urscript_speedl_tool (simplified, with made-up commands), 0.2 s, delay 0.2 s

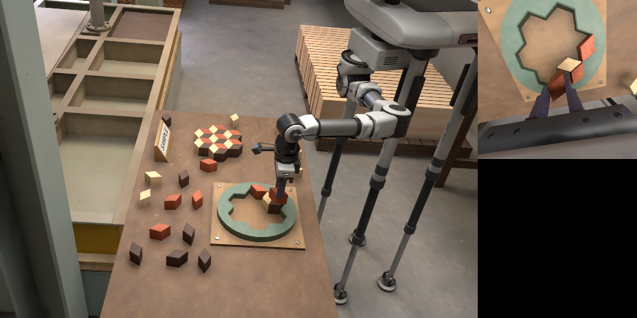R 202 904 1079, 0 100 1, 0 -1 100, 30. Base. Camera 1020, 5 59 80, 100 -9 0

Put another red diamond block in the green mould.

speedl(in_tool([-0.005, -0.008, 0.014, 0.00, 0.00, 0.00]), a=5)
rq_move(254)
set_base([0.000, 0.000, 0.00])
